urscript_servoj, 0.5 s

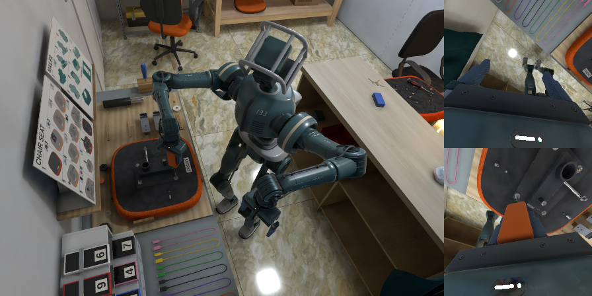R joints 96 29 -88 95 97 -96 46, 461 -99 249, -3 -1 -100, 34 -94 0, 42. L joints -29 129 36 89 124 -91 21, 448 367 385, 0 0 -100, 0 -100 0, 110. Torso joints 449. Base. Camera 850 553 1277, -45 -43 -78, -75 66 7
servoj([1.6684, 0.5070, -1.5335, 1.6545, 1.6892, -1.6732, 0.8032]) # right
rq_move(158) # right
servoj([-0.5065, 2.2587, 0.6370, 1.5576, 2.1589, -1.5900, 0.3752]) # left
rq_move(0) # left
set_torso([0.449])
set_base([0.000, 0.000, 0.0000])

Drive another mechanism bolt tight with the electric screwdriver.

servoj([1.6523, 0.5090, -1.5437, 1.6565, 1.6741, -1.6560, 0.8011]) # right
rq_move(181) # right
servoj([-0.5110, 2.2640, 0.6387, 1.5495, 2.1616, -1.5912, 0.3721]) # left
set_base([0.000, 0.000, 0.0004])
